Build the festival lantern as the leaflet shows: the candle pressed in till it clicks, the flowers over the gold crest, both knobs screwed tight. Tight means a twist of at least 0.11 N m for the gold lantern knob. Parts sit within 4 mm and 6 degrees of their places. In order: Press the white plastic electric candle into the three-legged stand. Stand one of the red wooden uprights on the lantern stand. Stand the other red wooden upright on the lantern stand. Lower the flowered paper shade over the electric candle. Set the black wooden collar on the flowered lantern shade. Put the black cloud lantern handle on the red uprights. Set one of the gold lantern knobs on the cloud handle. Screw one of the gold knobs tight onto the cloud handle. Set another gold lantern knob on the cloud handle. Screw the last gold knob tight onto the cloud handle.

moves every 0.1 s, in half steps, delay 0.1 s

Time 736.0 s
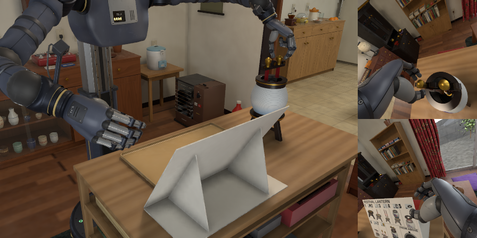C525 R476576402573548548556499417034t515523625i521571625m504571625r488572622l472574609e379562462 L597574556500600500409500542032t516477625i524430625m507430625r490459566l479460560e553523645

hold
L500508502t499497500i500502500m500502500
L500512502t499494500i500505500m500505500
Lt500494500m500505500
L500504500t500494500i500505500m500506500
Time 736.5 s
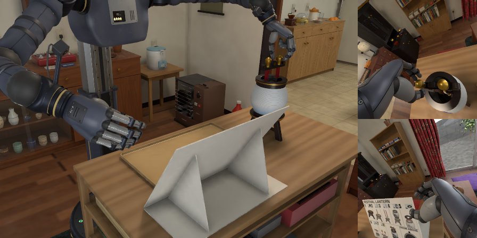C525 R476576402573548548556499417034t515523625i521571625m504571625r488572622l472574609e379562462 L597576556500600500409500542028t515474625i524432625m507432626r490459566l479460560e554524645

Lt500495500i500505500m500506500
Lt500497500i500505500m500506500
Lt500500499i499505500m500500499
L500502500502502500500
L500504500500516500500t501486496i499504498m499506497r500500499l500500499
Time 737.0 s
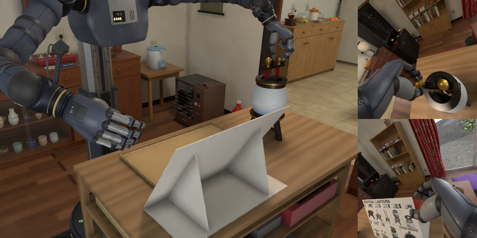C525 R476576402573548548556499417034t515523625i521571625m504571625r488572622l472574609e379562462 L597576556500600500409500542018t515471625i524438626m507437626r490459566l479460560e554524645

L500502500500530500500t502477493i499507497m499511496r500500497l500500497
L500504500500544500500i499507497
L500504500500556500500i499508497m500511496r500500497
L500504502500560502500t500480493i498509497m500511496r500500497l501499498
L500506500500560502500t498478492i498511496m500511495l501499498
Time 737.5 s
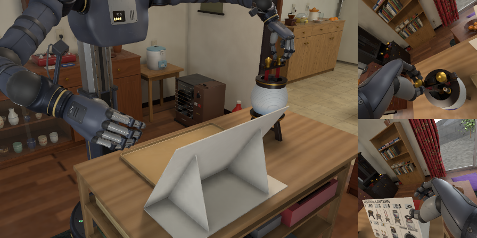C525 R475575402573548548556499417034t515523625i521571625m504571625r488572622l472574609e379562462 L597576556500600501427500568015t518468624i524438625m506438625r490460563l479460557e552524648

L500506500500560500500t496475491i498513496m500511496r500500497l501499498
L500506500498556500500t495474490m500511495r500500497l500500498
L500506498498536500500t494475490l500500498
L498506498500514500500t493476490i497513495m500512495r500499497l500500498
hold
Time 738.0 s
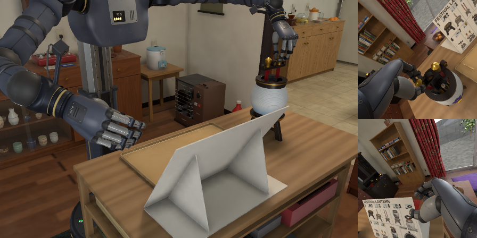C525 R476576402573548548556499417034t515523625i521571625m504571625r488572622l472574609e379562462 L598576556500600499467500594013t521467624i525439625m505439625r490460559l479459554e552525648

Lt492476491l500499498
L498506500500506500500
L498506500502524500500t491476491r499499499
L498506500502544500500
L498506498500556500500t489476490r499499499
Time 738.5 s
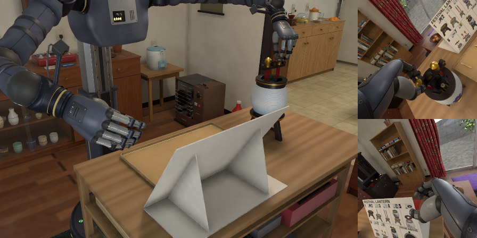C525 R475575402573548548556499417034t515523625i521571625m504571625r488572622l472574609e379562462 L597576556500600500475500597013t521467624i525439625m505439625r490458557l478458551e552525648

L500506498500554500500
L498506498500534500500
Lt487476490r500499500
L496506500502504502500
hold
